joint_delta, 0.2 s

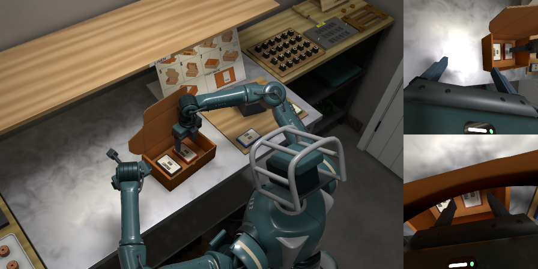R joints 121 14 -112 77 -58 85 -121, 500 -47 69, 0 0 -100, -6 -100 0, 72. L joints 135 62 -107 103 -63 76 -155, 469 245 171, 38 -37 -85, -33 -91 25, 100. Torso joints 244. Base. Camera -200 783 1377, 40 -52 -75, -75 -66 7

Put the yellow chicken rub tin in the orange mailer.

R547525500496533540512500 L501499501498501502500500 T498 B500500500
